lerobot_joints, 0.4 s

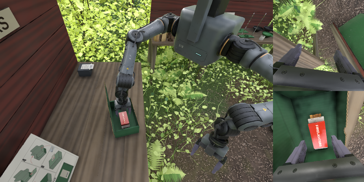R joints 88 1 -117 51 -67 15 77, 597 -56 106, 0 0 -100, -92 39 0, 73. L joints 82 75 -89 109 -70 -21 122, 490 441 193, 34 12 -93, -3 99 12, 94. Torso joints 448. Base. Camera 869 396 855, -45 -53 -72, -78 63 2
{"right_j1.pos": 88.3, "right_j2.pos": 0.7, "right_j3.pos": -116.7, "right_j4.pos": 51.5, "right_j5.pos": -67.3, "right_j6.pos": 14.8, "right_j7.pos": 77.1, "right_grip.pos": 77, "left_j1.pos": 82.1, "left_j2.pos": 75.1, "left_j3.pos": -89.5, "left_j4.pos": 109.4, "left_j5.pos": -70.4, "left_j6.pos": -21.1, "left_j7.pos": 121.6, "left_grip.pos": 100, "t1.pos": 448.1, "forward.pos": 0.0, "left.pos": 0.0, "turn_left.pos": 0.0}

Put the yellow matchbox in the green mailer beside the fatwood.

{"right_j1.pos": 93.1, "right_j2.pos": 14.9, "right_j3.pos": -116.7, "right_j4.pos": 72.8, "right_j5.pos": -66.2, "right_j6.pos": 10.5, "right_j7.pos": 64.9, "right_grip.pos": 82, "left_j1.pos": 82.1, "left_j2.pos": 75.1, "left_j3.pos": -89.5, "left_j4.pos": 109.4, "left_j5.pos": -70.5, "left_j6.pos": -21.1, "left_j7.pos": 121.5, "left_grip.pos": 100, "t1.pos": 447.9, "forward.pos": -0.1, "left.pos": -0.1, "turn_left.pos": 0.0}
